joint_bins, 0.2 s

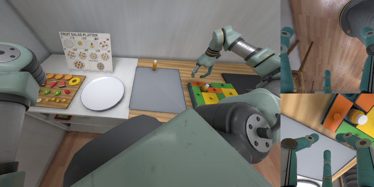R joints 118 100 -113 98 -133 117 -3, 292 -620 145, 0 1 -100, -80 60 1, 42, tips 0 -29 146, 25 14 146, -25 14 147. L joints 97 -19 70 132 24 128 108, 300 378 273, 0 0 -100, 0 -100 0, 142, tips 0 82 147, 71 -41 147, -71 -41 147. Torso joints 385. Base. Head -31 54. Camera 87 -41 589, 50 -30 -81, -52 -85 0

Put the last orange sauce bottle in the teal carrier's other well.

126 102 115 115 150 106 150 74 128 128 128 128 128 128 128 128 128 128 128 128 128 128 128 128 255 128 128 128 128 128 128 128 128 128 128 128 128 128 128 128
